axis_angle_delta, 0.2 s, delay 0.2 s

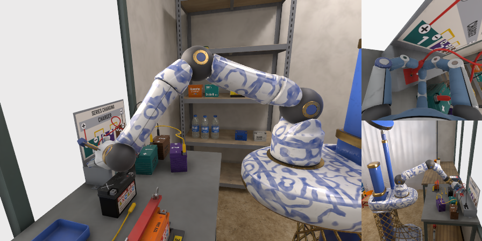R 715 -45 112, 57 -76 -31, -69 -65 32, 7, tips 0 -16 131, 8 6 131, -6 5 131. Base. Camera 392 566 393, 5 -97 -26, -100 -4 -4

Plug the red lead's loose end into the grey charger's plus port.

position: -0.2 -0.6 -0.9; gripper: 0.0; thumb: 0.0 1.1 -0.6; index: -0.4 -1.1 -0.8; middle: 0.2 -1.1 -0.6
